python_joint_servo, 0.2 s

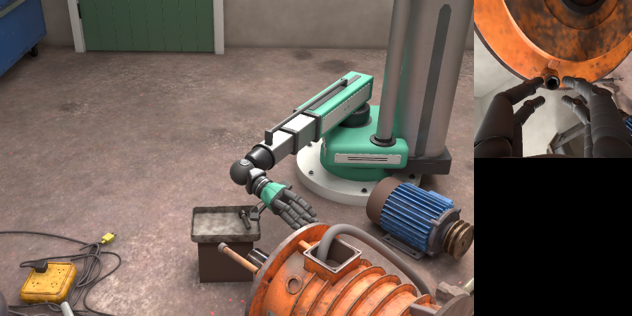R joints -57 101 101 80 -80 120, 244 738 300, -72 67 -17, -22 -45 -86, 28, tips 18 -22 146, 18 22 147, -18 22 147, -18 -22 146. Torso joints 12. Camera 349 1907 1184, 6 -86 -51, -100 -6 -1
arm.servo_j([-0.995, 0.101, 0.101, 1.400, -1.396, 2.102])
arm.gripper.move(0.028)
arm.move_thumb(0.018, -0.022, 0.146)
arm.move_index(0.018, 0.022, 0.147)
arm.move_middle(-0.018, 0.022, 0.147)
arm.move_ring(-0.018, -0.022, 0.146)
torso.move(0.012)

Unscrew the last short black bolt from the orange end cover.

arm.servo_j([-0.994, 0.104, 0.104, 1.421, -1.399, 2.542])
arm.move_index(0.018, 0.023, 0.147)
arm.move_middle(-0.018, 0.021, 0.146)
